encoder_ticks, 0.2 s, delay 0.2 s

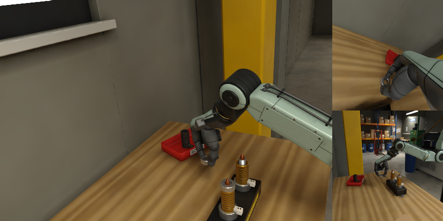R joints 15 12 100 -15 -78 23, 626 -187 119, 1 -1 -100, 77 -64 1, 14, tips 20 32 148, 20 79 150, 9 52 80, -13 49 72. Torso joints 787. Base. Camera 403 431 553, 44 -81 -39, -90 -43 -11
2224,2190,3186,1879,1161,2308,14,20,32,148,20,79,150,9,52,80,-13,49,72,787,0,0,2048

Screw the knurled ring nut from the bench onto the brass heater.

2289,2181,3322,2034,1060,2062,0,21,51,144,23,60,145,9,53,76,-13,50,68,787,0,0,2048
